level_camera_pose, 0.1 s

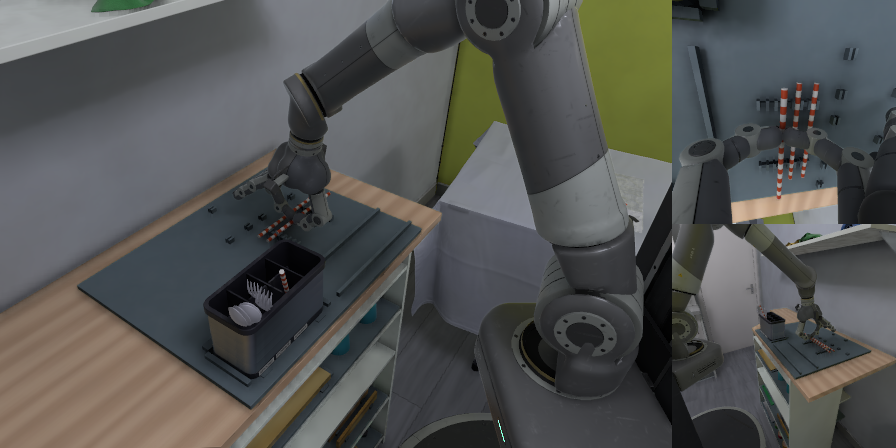R -70 626 840, -15 98 10, -80 -18 57, 0, tips 0 -14 158, 30 119 162, 0 9 160, -30 119 162. Base. Camera 681, 1 60 80, 100 -2 0
R482656460485598510420482557000t500500500i500500500m500500500r500500500 B500500500

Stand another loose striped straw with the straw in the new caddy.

R482657460485598510420482557000t500504497i500492506m500493496r500492506
